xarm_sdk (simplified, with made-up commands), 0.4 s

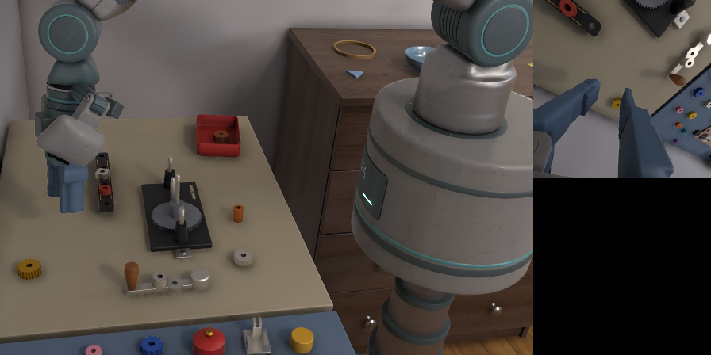R 659 169 90, 3 17 -98, -46 88 14, 36. Base. Camera 523 991 652, -15 -84 -52, -99 11 10
arm.set_servo_cartesian([659.2, 169.1, 90.1, 172.1, 6.2, -153.1])
arm.set_gripper_position(335)
base.move(0.0, 0.0, 0.0)

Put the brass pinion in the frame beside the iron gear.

arm.set_servo_cartesian([704.6, 231.4, 68.2, 171.4, 8.1, -164.8])
